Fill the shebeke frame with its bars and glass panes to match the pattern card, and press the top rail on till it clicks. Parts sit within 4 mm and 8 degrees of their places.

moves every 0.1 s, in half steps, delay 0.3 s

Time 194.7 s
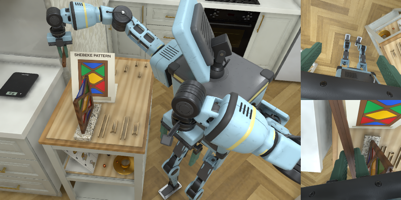C545 R394680504498600500597502523015e469633522 L526653347500600500435500576110e595622323

R501498496
R505496476500504500500
R513492454500508500500
R519488426500510500500
R524484403500514500500
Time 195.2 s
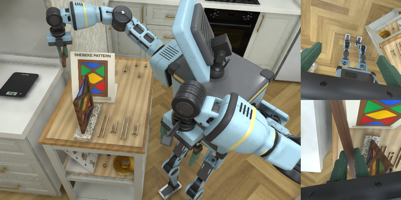C545 R394680503498600500597502523015e469633522 L526652347500600500435500576110e595622323

R529484389500516498500
R530484385500518498500
R530484383498518500500
R530484385498518500500e495478448
R529488389498516500500e487492452
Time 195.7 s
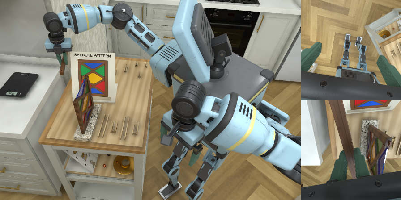C545 R399676482499600500599501512015e470627515 L526652347500600500435500576110e595622323

R526492400500514500500e482504457
R518494424500512500500e483510467
R512498450498508500500
R507500476
R503498493
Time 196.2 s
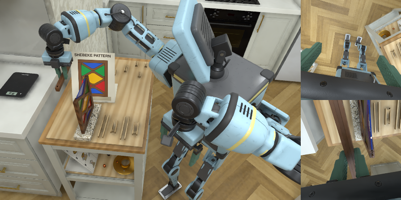C545 R408673451499600500600501496015e467622501 L526652347500600500435500576110e595622323

hold
hold
hold
hold
hold
